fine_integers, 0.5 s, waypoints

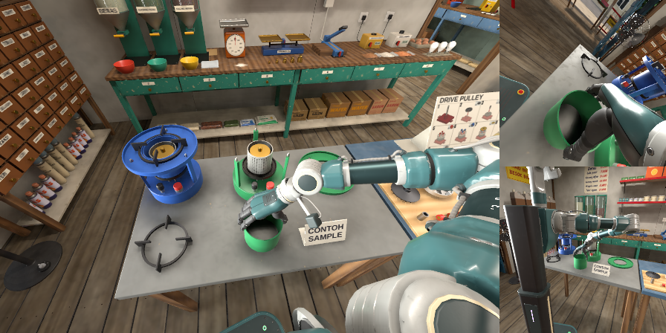R 347 -173 91, 0 1 -100, 26 97 1, 96, tips 17 -18 119, 21 112 121, 4 111 122, -12 108 121, -28 104 102. Base. Head -23 48. Camera 125 -36 643, 62 -26 -74, -39 -92 0
34696,-17334,9119,4087,31142,98,9600,1695,-1802,11926,2142,11186,12061,432,11116,12240,-1245,10796,12087,-2828,10370,10213,0,0,0,-4003,8370

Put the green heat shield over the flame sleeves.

34737,-17333,10554,4103,31141,94,9600,1372,-1097,12130,2111,10024,12459,439,10411,12387,-1249,10490,12203,-2826,10334,10231,-1,4,1,-4001,8370
